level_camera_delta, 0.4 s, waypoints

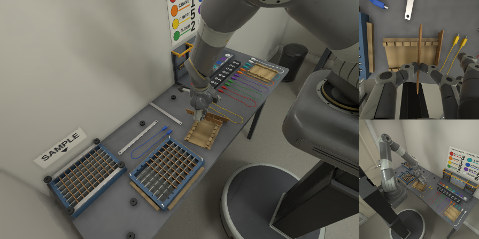R 58 647 562, 7 99 12, 49 -14 86, 0, tips 0 -12 175, 30 94 176, 0 9 177, -30 106 172. Base. Camera 1556, -6 77 64, 100 7 0

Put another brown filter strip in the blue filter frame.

R408500383498510501500t500512495i500500500m500481491r500502499 B500500500
